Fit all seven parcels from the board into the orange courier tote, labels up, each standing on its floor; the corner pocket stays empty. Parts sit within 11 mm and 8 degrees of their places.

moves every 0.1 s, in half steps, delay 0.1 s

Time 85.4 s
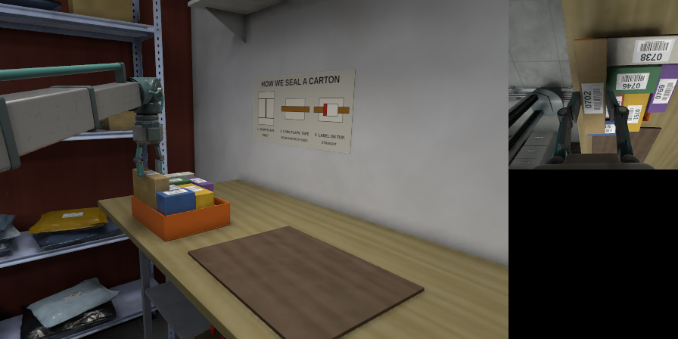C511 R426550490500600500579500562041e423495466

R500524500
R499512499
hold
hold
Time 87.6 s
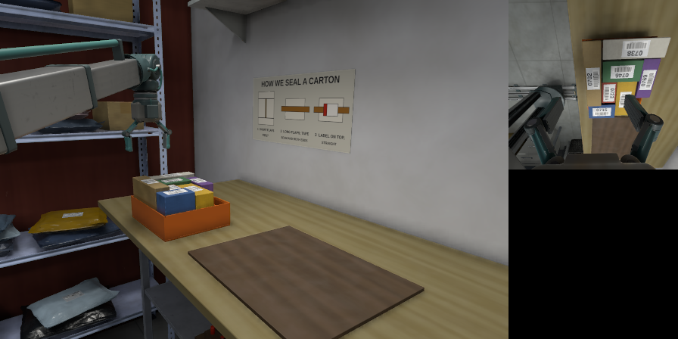C511 R426532490500600500579500562096e423480466

hold
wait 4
R499502501
hold
hold
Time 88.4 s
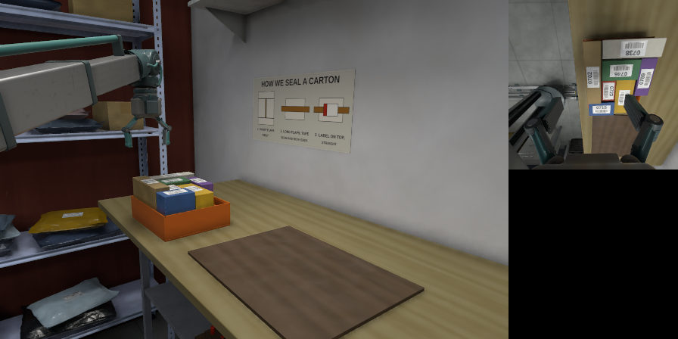C511 R426530490500600500579500562096e423479466

hold
hold
hold
hold
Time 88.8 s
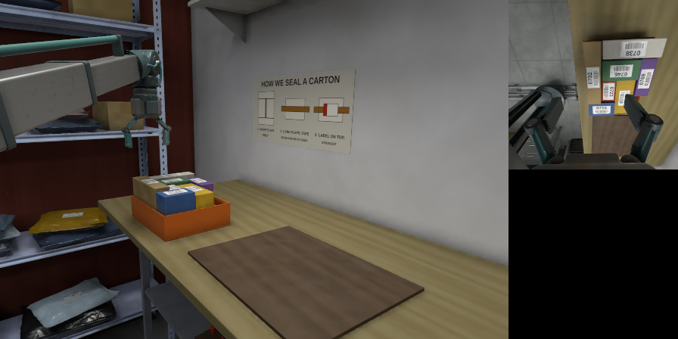C511 R426530490500600500579500562096e423479466

hold
hold
hold
hold
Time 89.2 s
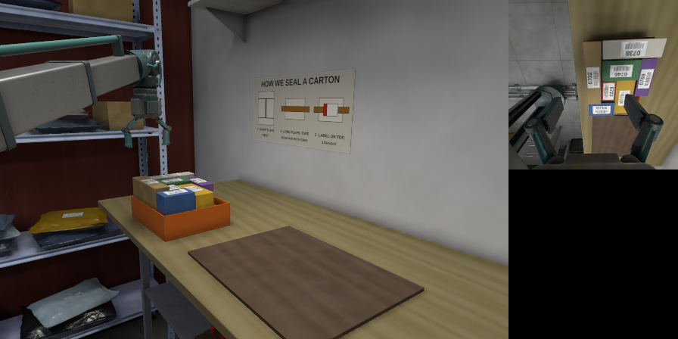C511 R426530490500600500579500562096e423479466

done
